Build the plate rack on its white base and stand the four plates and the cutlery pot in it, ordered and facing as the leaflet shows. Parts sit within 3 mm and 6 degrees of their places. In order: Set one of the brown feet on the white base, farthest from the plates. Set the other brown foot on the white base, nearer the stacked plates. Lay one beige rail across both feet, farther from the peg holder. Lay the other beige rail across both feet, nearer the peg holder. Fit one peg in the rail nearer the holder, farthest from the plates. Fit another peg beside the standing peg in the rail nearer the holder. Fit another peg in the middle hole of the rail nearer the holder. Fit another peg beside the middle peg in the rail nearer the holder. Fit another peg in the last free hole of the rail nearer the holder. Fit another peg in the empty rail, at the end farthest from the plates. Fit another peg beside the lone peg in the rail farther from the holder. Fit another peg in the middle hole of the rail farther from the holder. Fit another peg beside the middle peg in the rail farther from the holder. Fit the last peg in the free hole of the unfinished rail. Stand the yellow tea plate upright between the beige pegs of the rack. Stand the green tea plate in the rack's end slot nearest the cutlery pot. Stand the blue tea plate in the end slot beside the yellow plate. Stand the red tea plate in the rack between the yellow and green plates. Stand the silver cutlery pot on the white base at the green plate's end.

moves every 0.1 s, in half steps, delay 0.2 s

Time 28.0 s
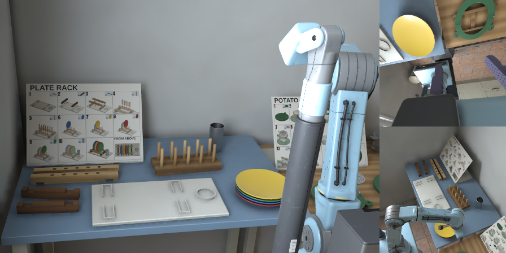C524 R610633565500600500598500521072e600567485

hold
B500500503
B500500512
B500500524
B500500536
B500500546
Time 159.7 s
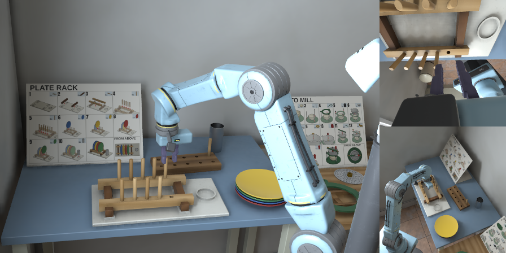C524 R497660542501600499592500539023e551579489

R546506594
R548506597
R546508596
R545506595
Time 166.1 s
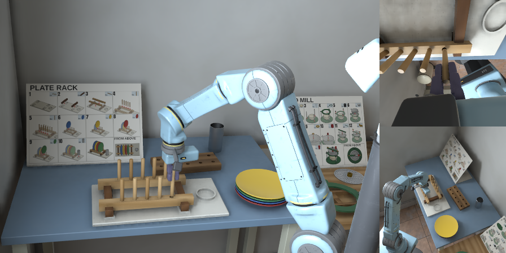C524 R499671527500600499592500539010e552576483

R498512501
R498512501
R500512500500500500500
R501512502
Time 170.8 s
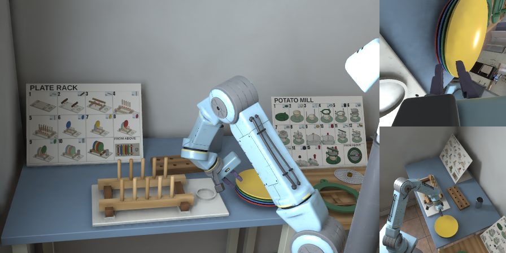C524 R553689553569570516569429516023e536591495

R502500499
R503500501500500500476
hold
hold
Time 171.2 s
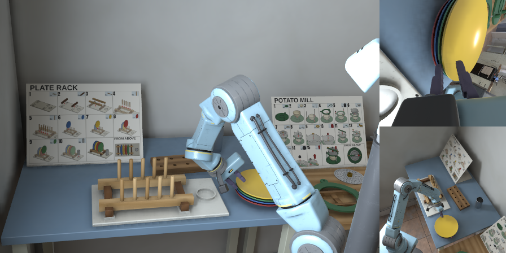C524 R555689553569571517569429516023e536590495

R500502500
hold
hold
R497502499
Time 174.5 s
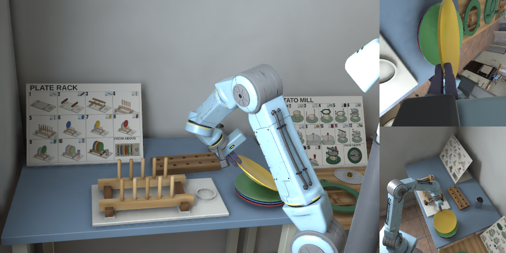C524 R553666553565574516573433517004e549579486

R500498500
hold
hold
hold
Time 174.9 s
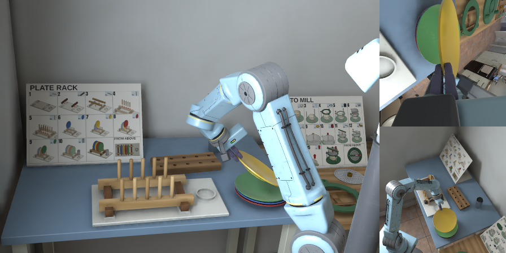C524 R552664553565575515573434517004e550578486

R500486500499500506500
R500474500498500515500
R500462500496500524500
R498452501493500530500
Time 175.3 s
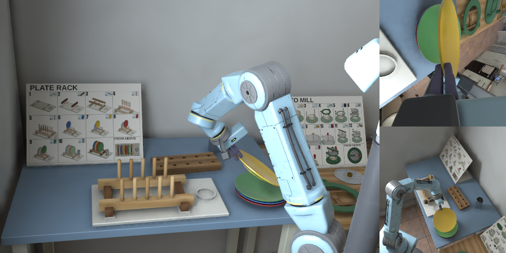C524 R552661553560579514577438518003e554576485

R500448500492500533500
R500448500492500533500
R495450503493500535500
R495450503493500535500
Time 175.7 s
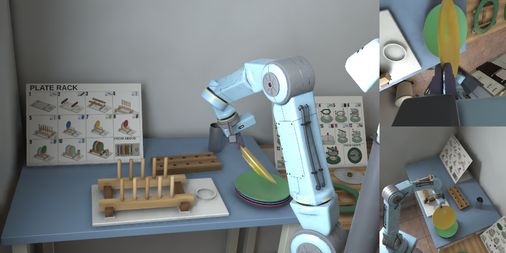C524 R552649553535594508591465521003e566571481

R493448504494500532500
R486444504495500529500
R454454493495500522500
R417464483498500515500
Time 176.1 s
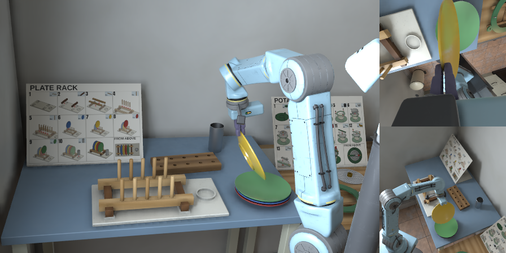C524 R549638554511599503597489522003e574569479

R396472477500498512500
R395472475499500510500
R395474475497500511500
R395476475498500513500
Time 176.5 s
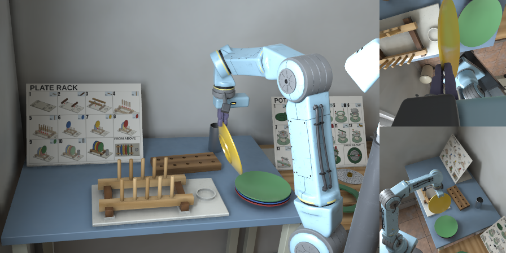C524 R527632548502600501597498522003e570570479

R398474476498500513500
R397472474498500513500
R395474475498500513500
R398474476498500513500
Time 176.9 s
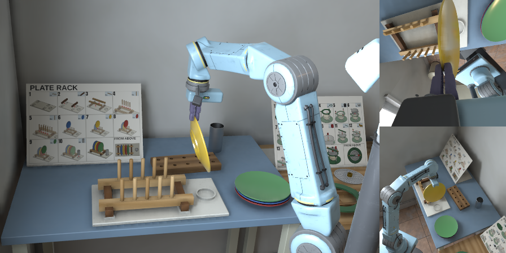C524 R506627543493600500597507522003e562572480

R398474476498500513500
R396474477498500513500
R401474477498500513500
R406478478500500512500
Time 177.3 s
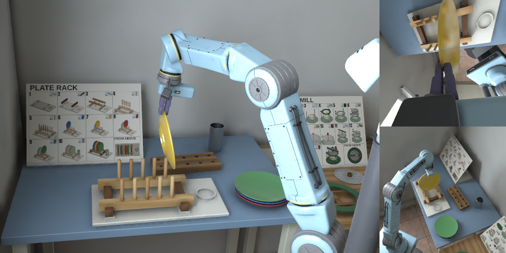C524 R481621537482598498596518522003e552577483

R433498483501500509500
R461514491499500506500
R486512497
R497504499
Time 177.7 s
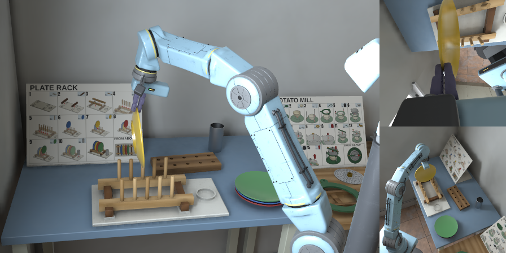C524 R468620534477597498595523522003e544581485

hold
hold
R501500502501500502500
hold
R501508502
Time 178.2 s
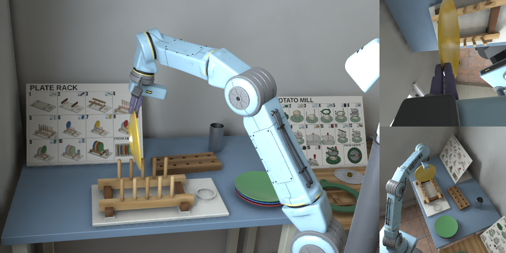C524 R468621534476597498595523522003e543581485

R500526504498500501500
R503548505497500502500
R506560506
R508562505
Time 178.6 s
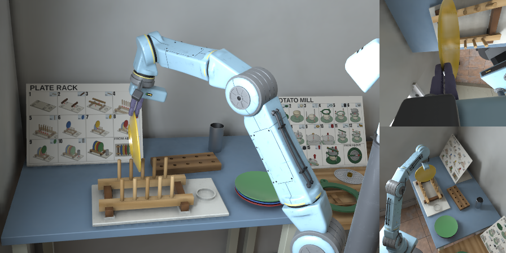C524 R468628535475597496594525522003e544581485

R508558505
R505548504
R503538501
R502528499
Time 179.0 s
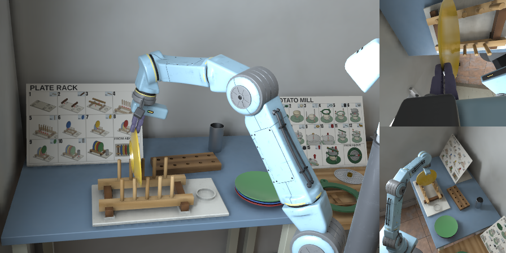C524 R469639536475597496594525521003e544581485

R500520500
R500512500
hold
hold
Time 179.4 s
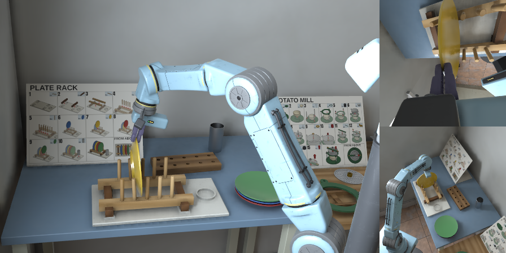C524 R469645536475597496594525521003e544581485

R500498500
hold
hold
hold
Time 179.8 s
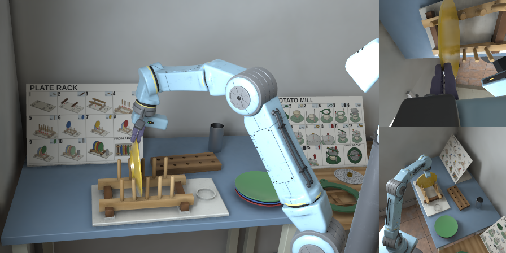C524 R469645536475597496595525521003e544581485

R500500500500500500514
R500500500500500500508
hold
hold
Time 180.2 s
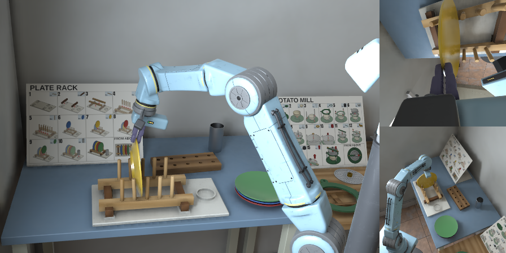C524 R469645536475597496594525521014e544581485

hold
R501486502
R503468501
R513446502501502497500
R524434504502502492509
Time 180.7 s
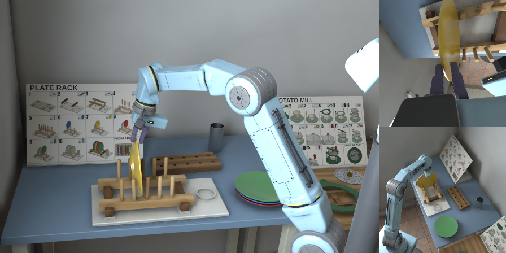C524 R469642536475597496594525521014e544581485

R549468510503500482500
R573522516504498472500
R584554518506500468500
R587560519508500467500
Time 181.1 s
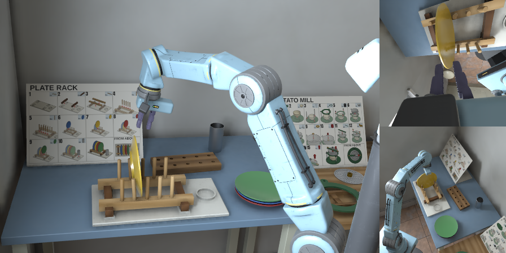C524 R480636538488599499597512522023e547579484

R586560517507500465500
R587562519507500465500
R589562518507500465500
R589560518507500465500
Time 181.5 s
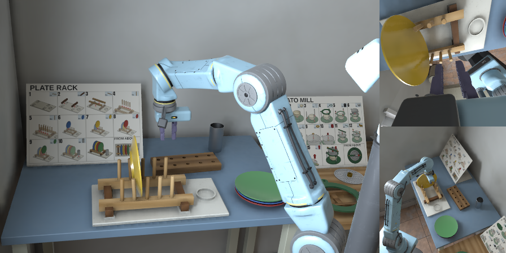C524 R499649542513599504597487521023e548579483

R589560518507500465500
R587558519506500468500
R587560519506500468500
R587560519507500465500
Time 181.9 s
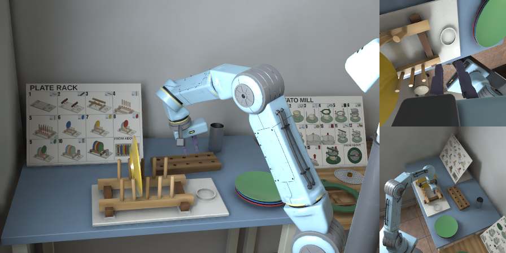C524 R516660546534594509591465521023e546580484

R586558517507500465500
R583558517507500465500
R576560516507500470500
R565566514506500475500
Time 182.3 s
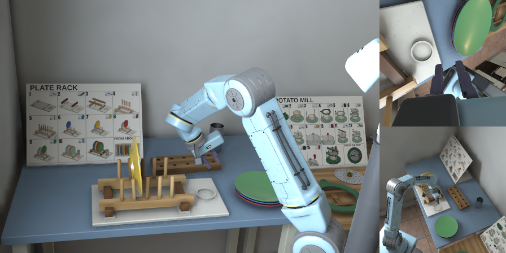C524 R537674551559580514578440518023e540584487

R543560509504500483500
R519550505502500492500
R506530501
hold
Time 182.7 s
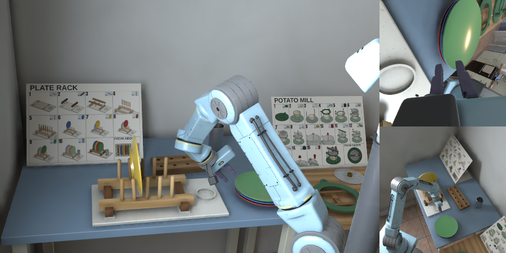C524 R547686553568571516570430516023e532592492

hold
hold
R515512498499500498500
R528522497
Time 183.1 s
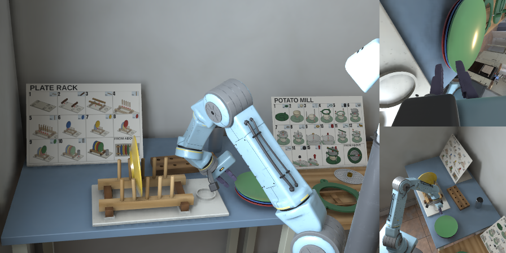C524 R547689553568571516569430516023e532592492

R533518501
R530508503
R518502503
hold
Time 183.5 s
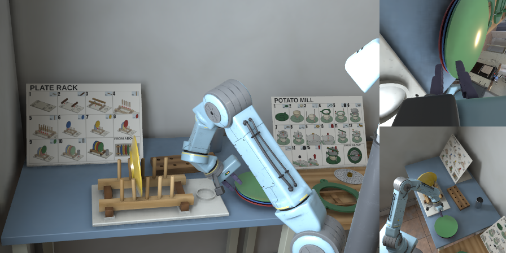C524 R554692553569571516569429516023e532593494

hold
R500500500500498500477
hold
hold
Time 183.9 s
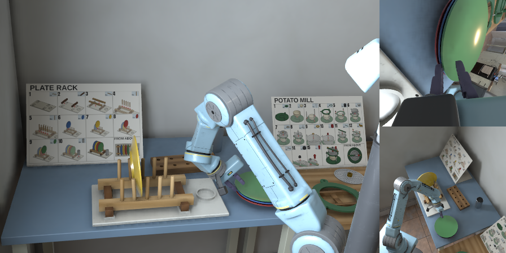C524 R554692553569571516569429516019e532593494

hold
hold
hold
R497500499
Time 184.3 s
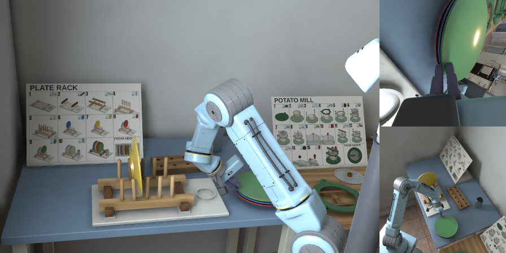C524 R554692553569571516569429516006e532593494

R486498497
R475496494
hold
R494500499501500502516
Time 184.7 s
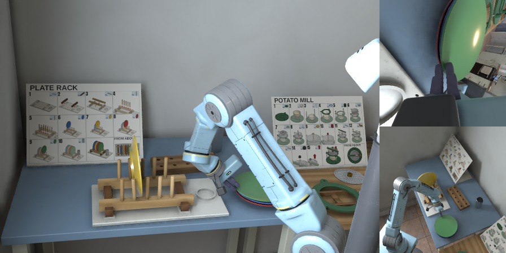C524 R551691552569570516568429516006e531593493

hold
hold
hold
hold
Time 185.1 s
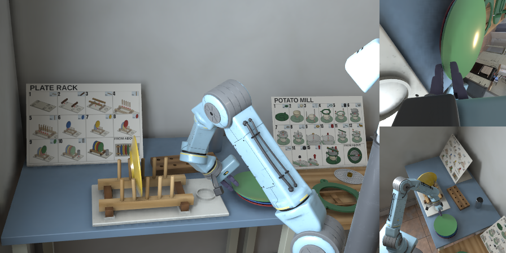C524 R551691552569571517569429516022e531593493

hold
R503506501
R507510500499502498478
R506508501
hold
